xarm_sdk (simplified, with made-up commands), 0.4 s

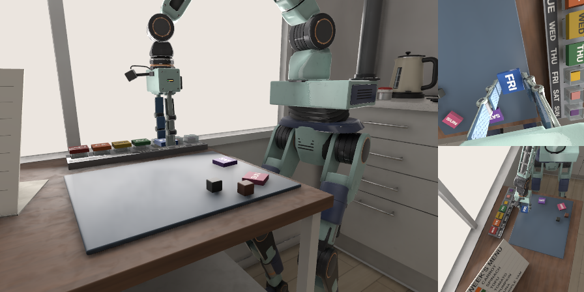R 479 -173 89, 0 0 -100, -14 -99 0, 50. Base. Camera 868 475 235, -66 -72 -23, -74 68 0
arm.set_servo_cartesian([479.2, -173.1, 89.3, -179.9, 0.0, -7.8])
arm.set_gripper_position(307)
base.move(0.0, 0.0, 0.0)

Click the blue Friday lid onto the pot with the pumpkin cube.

arm.set_servo_cartesian([432.6, -283.7, 89.4, -180.1, 0.4, -9.6])
arm.set_gripper_position(247)
base.move(-0.1, 0.0, 0.0)
